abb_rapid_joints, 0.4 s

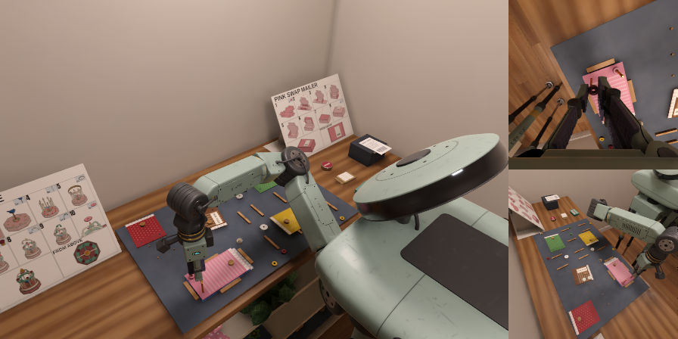R joints 20 117 -65 111 -56 101 32, 500 274 935, 1 0 -100, 93 -37 0, 15. Torso joints 500. Base. Camera -26 522 1685, 62 -51 -60, -64 -77 1
MoveAbsJ [19.8,116.8,-65.4,110.9,-56.1,100.6,31.9], vmax, fine, tool0;
g_MoveTo 14.8;
Set_torso [500.2];
Set_base [0.0,0.0,0.0];

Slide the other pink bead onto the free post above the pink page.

MoveAbsJ [20.7,116.9,-64.7,112.4,-55.1,100.3,34.0], vmax, fine, tool0;
g_MoveTo 11.0;
Set_base [-0.1,0.0,0.0];
